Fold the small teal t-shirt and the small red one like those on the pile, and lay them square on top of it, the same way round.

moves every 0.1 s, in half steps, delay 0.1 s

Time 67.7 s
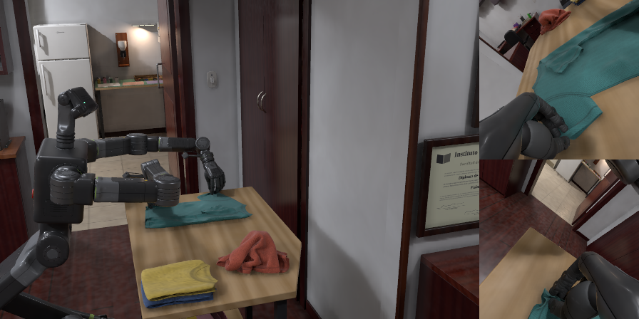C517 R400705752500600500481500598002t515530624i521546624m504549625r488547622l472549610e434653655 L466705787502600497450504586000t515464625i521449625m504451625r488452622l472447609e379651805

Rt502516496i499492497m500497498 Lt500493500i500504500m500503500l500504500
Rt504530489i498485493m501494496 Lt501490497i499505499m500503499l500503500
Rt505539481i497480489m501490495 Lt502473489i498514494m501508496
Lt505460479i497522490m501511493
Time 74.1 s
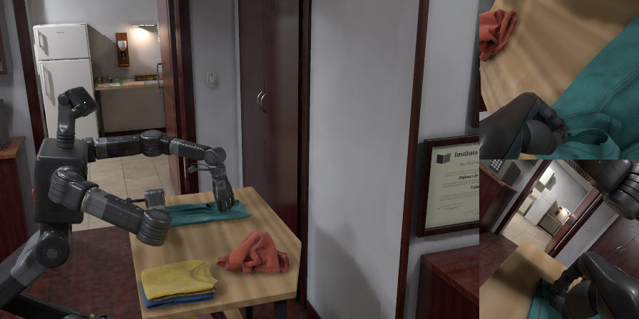C517 R404702733490587548483451585000t515535623i521548625m508547624r488547622l472549610e429668613 L479700726509589544484458589000t516458624i522448626m505454625r488453622l472451609e405639762

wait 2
R498498500502500500500 L498498496
R498498498 L499498492502500500500
R498500496502500500500 L501500488
R497498496 L501500488504500500500
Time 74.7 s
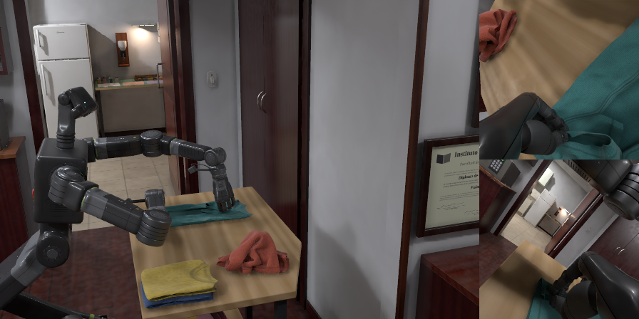C517 R405702732490586549483450585000t515535623i521548625m508547624r488547622l472549610e428668612 L479700725509589545484457589000t516458624i522448626m505454625r488453622l472451609e405639760

R497498496502500500500 L501498488e502510480
R498498498 L501498488502500498500e504512482
R498498498502500500500 L499500488502500500500e504510480
R498498498 L499498490504500500500
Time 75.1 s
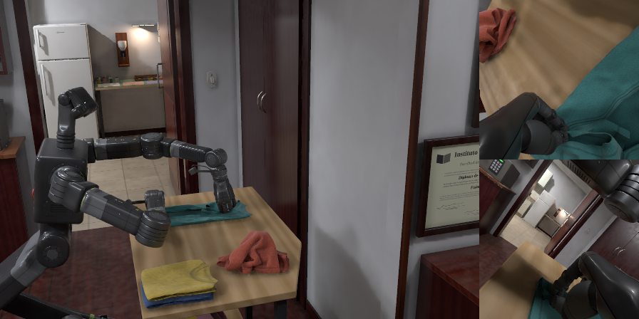C517 R405702731490586550483449584000t515535623i521548625m508547624r488547622l472549610e428668611 L480701722509588547484455588000t516458624i522448626m505454625r488453622l472451609e406640756

R498498498502500500500 L501498488
R498498498 L501498490502500498500
R498498498502500500500 L499500494
L498498498
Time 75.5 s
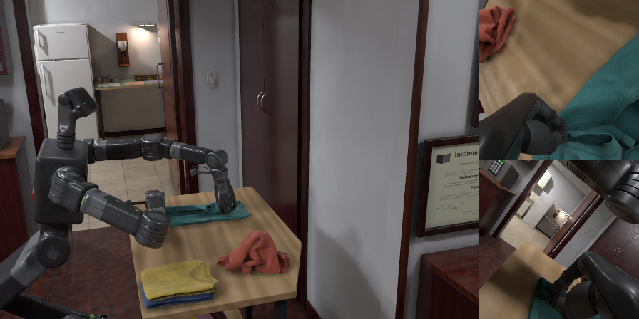C517 R405702730489585551483447583000t515535623i521548625m508547624r488547622l472549610e428668610 L480701720509587548484453587000t516458624i522448626m505454625r488453622l472451609e407641753

hold
R498500502
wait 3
R496498503
hold
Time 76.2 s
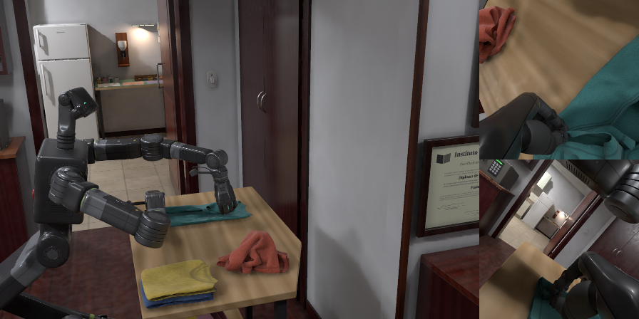C517 R405702731489585552483447583000t515535623i521548625m508547624r488547622l472549610e428668610 L481701720509587548484453587000t516458624i522448626m505454625r488453622l472451609e407641753

hold
R498498502
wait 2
Rt505534483i497481490m497492496r500502500l500502500 Lt504465480i497523489m500508494r500498500l500499501
R498496502t503518493i499496497m497502499r499508500l499507500 L498496500t502484492i498509496m499497498r499492500l498493501
R498496500t501499500i500512501m498512501r499520502l499514500 Lt500507499i499492499m498485501r499480502l499485501
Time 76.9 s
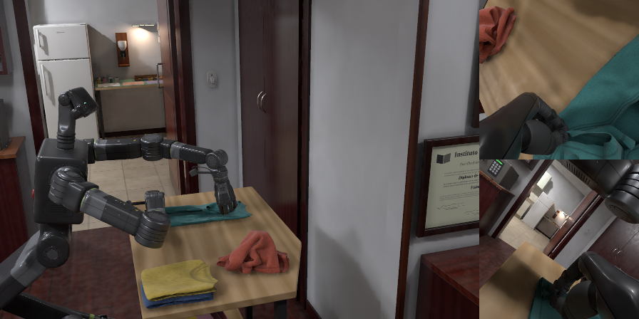C517 R405702731489585552483447583000t514537623i521548625m503548624r487549622l472551610e428668610 L481701720509587548484453587000t516457624i521447626m506452625r487450622l472449610e407641752

R498494500t501491501i500517501m500518501r500514500l500516500 L496494500t499516500i500487499m498483501r500486500l500482500
Rt501487502i499518500m501516501r501508499l500510500 L496494500t499518501i500486499m499484500r501492499l501489499
R498496500t500491502i500510500m500509501r501504498l501507500 L498494500t499512501i500491500m500492500r501496498l501494499
R498494498i500503500m500502500 L498494498t499503501i500498500m500498500
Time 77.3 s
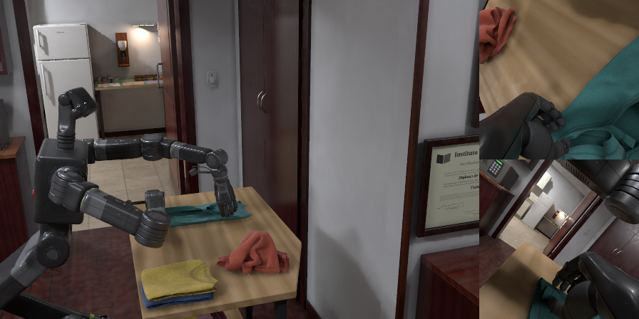C517 R405702731489585552483447583025t515527624i521567625m504567625r488564622l472566610e428668610 L481700720509587548484453587025t515473624i521433625m504433625r488436621l472432609e407640752

R499492494i500499500r500503500 L498492496
R499490492t500501500 L499490494t500499500
R499488488498500498500 L497486492498502498500
R502484482496500498500 L495482489495502495500
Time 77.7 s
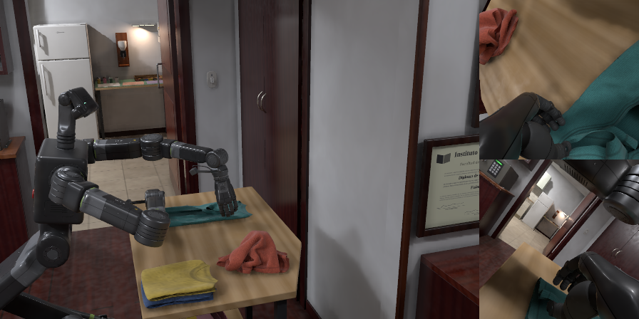C517 R405700729490585551483448583024t515527625i521567625m504566625r488567621l472568610e428666608 L481698718510587548484454587024t515473625i521434625m504434625r488433621l472431609e407640751

R503480478494500499500 L495478491493502495500
R503478476492502499500 L494474497490498497500
R505474474490504499500e498464480 L490470503488492497500
R508472471488508499500e497464477 L486466512482484498500
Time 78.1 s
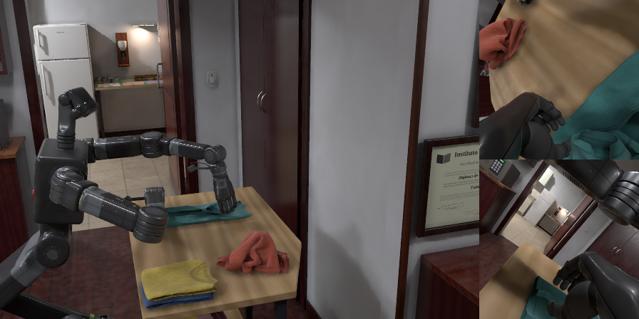C517 R407696723491588547484452586024t515527625i521567625m504566625r488567621l472568610e428660603 L480694717512590542481460590024t515473624i521434625m504434625r488433621l472431609e406637757

R506470468484510498500 L482462518478478499500
R506470468482512498500 L479462526476476501500
R508466467482512498500 L477458527474474499500
R508468467482512500500 L476458529474474499500
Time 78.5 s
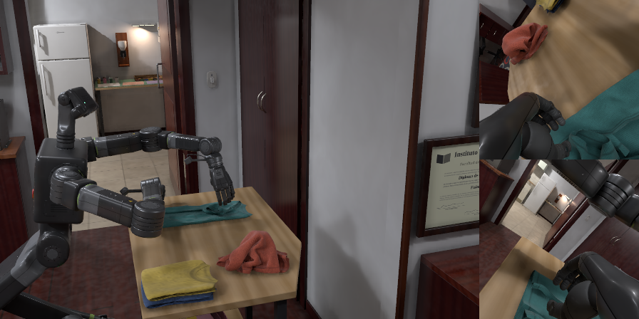C517 R409690716496593537491463592024t515527625i521567625m504566625r488567621l472568610e427653599 L476686720507596528466476591024t515473624i521434625m504434625r488433621l472431609e402635771

R508468465482514500500 L476458531476474499500
R511470461482514498500 L473464537478476501500
R514472455484516500500 L470470545480474502500e463490568
R520472448486522502500 L467476556484472500500
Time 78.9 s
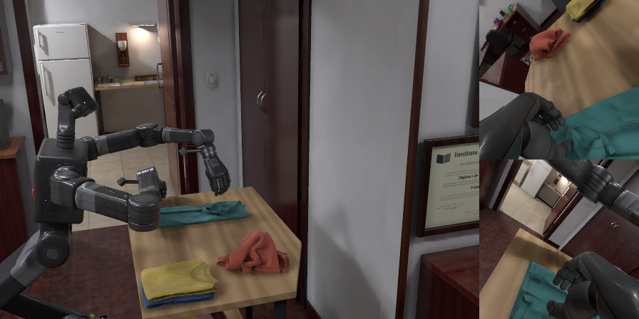C517 R412684707500597526501474597024t515527625i521567625m504566625r488567621l472568610e425646594 L471679727503599513449490585024t515473624i521434625m504434625r488433621l472431609e395634786

R525476441486528502500 L464480566490470499500
R528478437486532502500 L461486574494468499500
R528478433485532504500 L460488580494468501500
R530480433485532504500 L458490581494468501500
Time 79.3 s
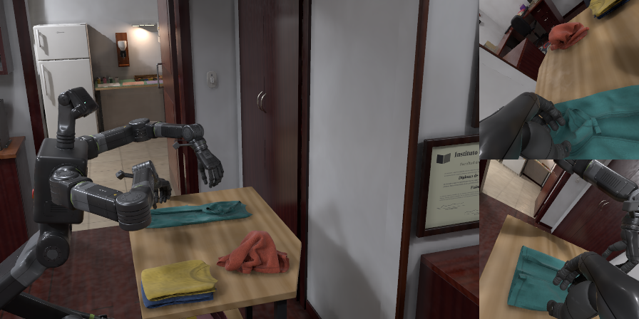C517 R418680693502599516522484596024t515527625i521567625m504566625r488567621l472568610e418641584 L463676742502600507431496572024t515473624i521434625m504434625r488433621l472431609e383632801

R532480433485532504500e461478459 L460490580494468501500e434490560
R532480433487532505500e462478465 L460490580494468501500
R531478431487532505500 L460488580494468499500
R531480429485532504500 L458490581494468499500
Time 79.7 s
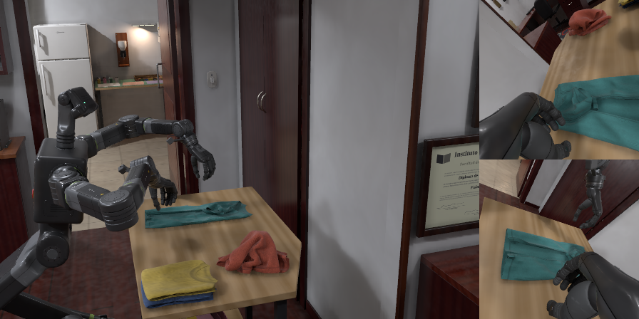C517 R425676679501600507544494589024t515527625i521567625m504566625r488567621l472568610e410637575 L455674758500600503416499554024t515473624i521434625m504434625r488433621l472431609e369631812

R530480435486528502500 L461490576494470501500
R519488460490518503500 L474492547496482502500
L490496517
hold
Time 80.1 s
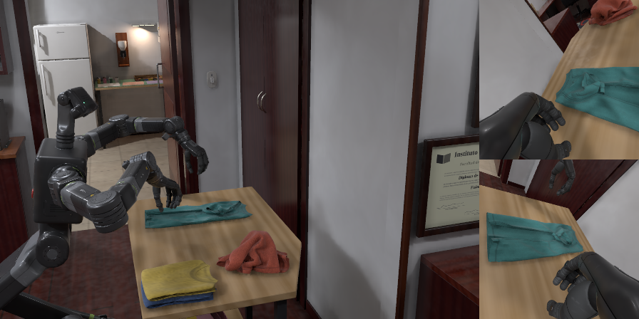C517 R430674670500600500557500582024t515527625i521567625m504566625r488567621l472568610e406636572 L449673769500600499409501542024t515473624i521434625m504434625r488433621l472431609e359632818

hold
hold
B496502499
B486509495
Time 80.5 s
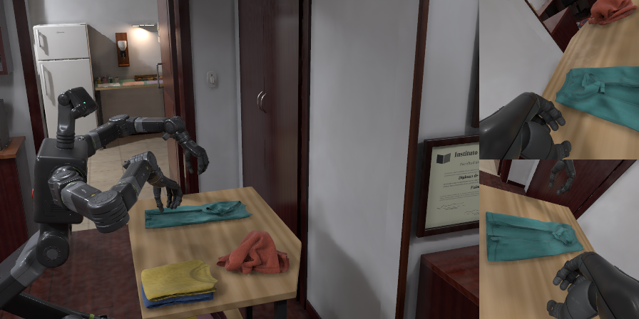C517 R430674670500600499557501582024t515527625i521567625m504566625r488567621l472568610e405636572 L449673768500600500409500542024t515473624i521434625m504434625r488433621l472431609e359632818

B475517490
R490492503500500498500 B468522487
B471519489
B483511494
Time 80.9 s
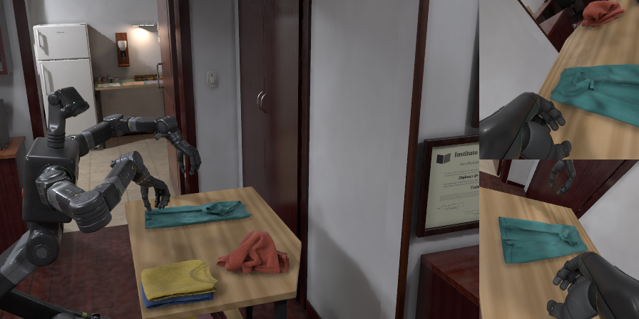C517 R414673671501600499559500581024t515527625i521567625m504566625r488567621l472568610e388636574 L436672769501600500411501545024t515473624i521434625m504434625r488433621l472431609e350632821

hold
hold
hold
hold
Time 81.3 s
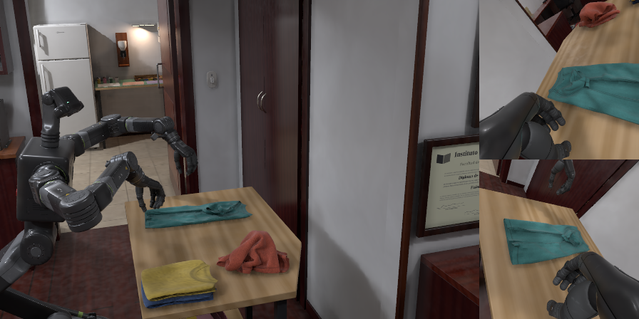C517 R415674671499600500559501580024t515527625i521567625m504566625r488567621l472568610e386636575 L438674769499600500411500545024t515473624i521434625m504434625r488433621l472431609e350632821

hold
hold
hold
hold
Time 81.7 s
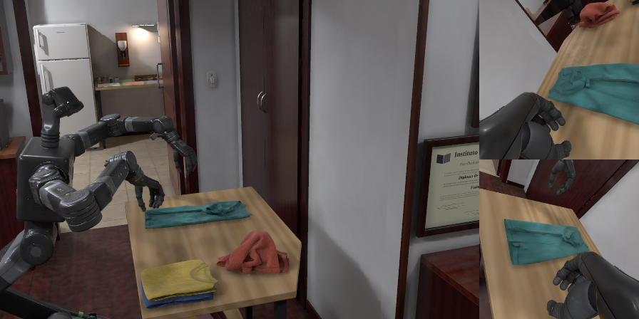C517 R414673671500600500559500580024t515527625i521567625m504566625r488567621l472568610e386636575 L437673769500600500411500545024t515473624i521434625m504434625r488433621l472431609e349632821

hold
hold
R493506523504508500500t500498500i500501500m500501500r500502500l500502500 L466506478498494500500t500501500i500499500m500498500r500498500l500499500
R492516549506516501500 L437516454494488497500
